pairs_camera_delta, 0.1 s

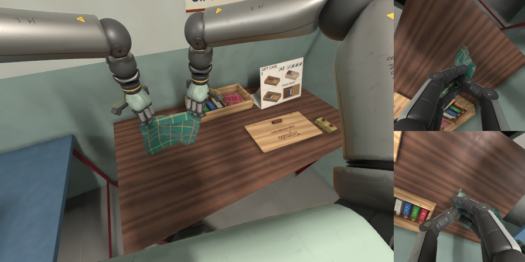R 9 -79 602, -1 65 76, -59 61 -53, 0, tips 0 -8 144, 23 -6 143, 0 8 149, -23 5 145. L -209 -42 576, 0 64 77, -84 -42 36, 0, tips 0 6 144, 23 6 143, 0 -10 148, -23 6 144. Base. Head -12 50. Camera 1534, 0 -64 -77

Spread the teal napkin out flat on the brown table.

R: position x=+0 y=+0 z=+0 thumb thumb_x=+0 thumb_y=+12 thumb_z=-6 index index_x=+0 index_y=+0 index_z=+0 middle middle_x=+0 middle_y=-14 middle_z=-6 ring ring_x=+0 ring_y=+0 ring_z=-1 | L: position x=+0 y=+0 z=+0 thumb thumb_x=+0 thumb_y=-10 thumb_z=-6 index index_x=+0 index_y=+1 index_z=-1 middle middle_x=+0 middle_y=+13 middle_z=-5 ring ring_x=+0 ring_y=+1 ring_z=-1 | base forward=+0 left=+0 turn_left=+0.0
